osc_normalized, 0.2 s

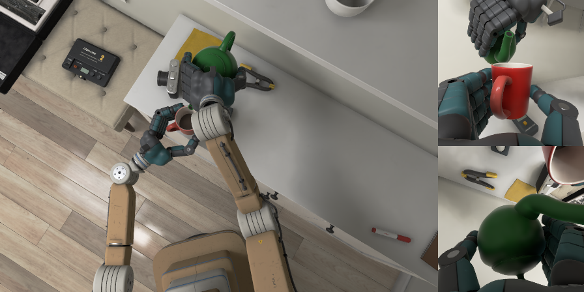R 795 -256 316, 70 -19 -69, 27 96 1, 131, tips 0 -80 181, 43 76 184, 14 76 184, -14 76 184, -43 76 184. L 696 -143 190, 42 -90 9, -91 -42 0, 69, tips 0 49 180, 43 -45 184, 14 -45 184, -14 -45 184, -43 -45 184. Camera 439 -185 1289, 14 -3 -99, -24 -97 0

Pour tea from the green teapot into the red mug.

[-0.011, 0.012, 0.021, -0.092, -0.091, 0.000, -0.49, 0.000, 0.000, 0.000, 0.000, 0.000, 0.000, 0.000, 0.000, 0.000, 0.000, 0.000, 0.000, 0.000, 0.000, 0.000, 0.000, 0.000, 0.000, 0.000, 0.000, 0.000, 0.31, 0.000, 0.000, 0.000, 0.000, 0.000, 0.000, 0.000, 0.000, 0.000, 0.000, 0.000, 0.000, 0.000, 0.000, 0.000]
